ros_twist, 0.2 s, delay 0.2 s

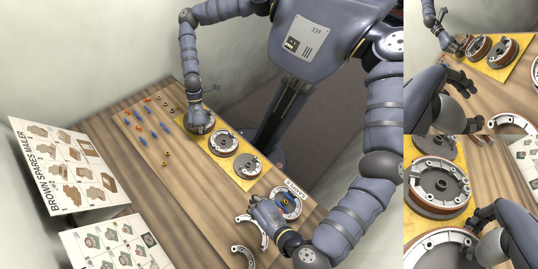R 440 -141 52, -6 3 -100, 54 84 0, 17, tips 15 30 124, 24 62 125, 6 62 125, -10 43 56, -22 41 51. L 565 273 145, 2 -24 -97, 44 87 -21, 36, tips 15 -21 124, 23 -72 125, 6 -72 126, -10 -40 66, -22 -39 59. Base. Camera 806 240 800, -39 -40 -83, -75 66 3

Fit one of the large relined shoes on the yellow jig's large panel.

right_twist: {linear: {x: -0.005, y: -0.002, z: -0.003}, angular: {x: 0.00, y: 0.00, z: 0.11}}
right_gripper: {position: 0.002}
right_thumb: {thumb_x: 0.000, thumb_y: 0.000, thumb_z: 0.000}
right_index: {index_x: 0.000, index_y: 0.000, index_z: 0.000}
right_middle: {middle_x: 0.002, middle_y: 0.004, middle_z: 0.008}
right_ring: {ring_x: 0.000, ring_y: 0.000, ring_z: 0.000}
right_little: {little_x: 0.000, little_y: 0.000, little_z: 0.000}
left_twist: {linear: {x: 0.000, y: 0.000, z: 0.000}, angular: {x: 0.00, y: 0.00, z: 0.00}}
left_gripper: {position: 0.036}
left_thumb: {thumb_x: 0.000, thumb_y: 0.000, thumb_z: 0.000}
left_index: {index_x: 0.000, index_y: 0.000, index_z: 0.000}
left_middle: {middle_x: 0.000, middle_y: 0.000, middle_z: 0.000}
left_ring: {ring_x: 0.000, ring_y: 0.000, ring_z: 0.000}
left_little: {little_x: 0.000, little_y: 0.000, little_z: 0.000}
cmd_vel: {linear: {x: 0.000, y: 0.000}, angular: {z: 0.00}}
